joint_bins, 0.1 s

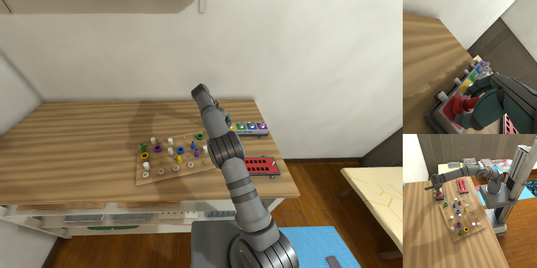R joints -24 53 -21 46 -20 88 100, 597 40 67, 0 0 -100, 5 -100 0, 29, tips 12 16 104, 21 58 105, 6 58 105. Torso joints 451. Base. Camera 21 157 584, 70 -2 -72, -3 -100 0

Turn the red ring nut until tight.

124 108 130 162 118 94 108 99 128 128 128 128 128 128 128 129 128 128 128 128 128
